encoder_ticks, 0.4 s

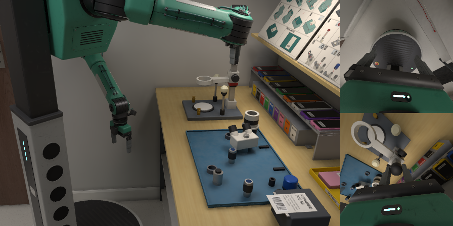R joints 74 33 -77 72 75 -88 -62, 717 -239 1057, 2 0 -100, 98 17 2, 33. L joints 38 18 -115 88 32 -60 99, 269 46 652, 0 0 -100, 0 -100 0, 110. Torso joints 811. Base. Camera -518 -1132 1494, 62 66 -43, 73 -68 2
2885,2420,1171,2869,2898,1043,1343,33,2485,2250,741,3047,2417,1369,3175,110,811,0,0,2048

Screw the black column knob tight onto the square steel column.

2859,2413,1215,2868,2864,1017,1967,28,2485,2250,741,3045,2417,1370,3175,110,812,0,0,2048
